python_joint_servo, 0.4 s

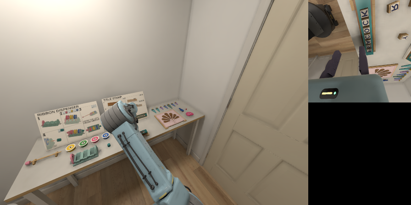R joints -26 49 -42 89 19 67 44, 630 2 131, 0 0 -100, 100 0 0, 48. Torso joints 517. Camera 19 142 729, 76 -41 -50, -47 -88 0
arm.servo_j([-0.446, 0.857, -0.740, 1.546, 0.325, 1.172, 0.771])
arm.gripper.move(0.048)
torso.move(0.517)

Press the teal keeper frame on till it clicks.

arm.servo_j([-0.458, 0.844, -0.744, 1.567, 0.321, 1.168, 0.775])
